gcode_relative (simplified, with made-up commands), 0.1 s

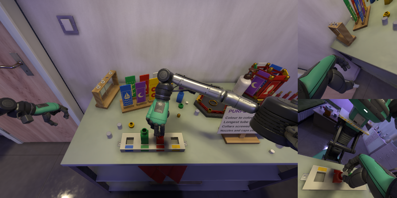R 380 -51 919, -6 -4 -100, -94 34 5, 8, tips 15 34 124, 24 56 125, 6 58 125, -10 43 56, -22 41 51. L 484 459 848, 1 0 -100, -86 50 0, 39, tips 15 -20 124, 24 -74 126, 6 -73 125, -10 -40 66, -21 -39 60. Base. Head 0 40. Camera 114 0 1362, 72 0 -70, 0 -100 0

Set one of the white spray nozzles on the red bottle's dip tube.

T1 G91 G1 X0.1 Y0.1 Z1.4 A0.0 B0.0 C0.0 S0.0
T2 G91 G1 X0.0 Y0.0 Z0.0 A0.0 B0.0 C0.0 S38.5
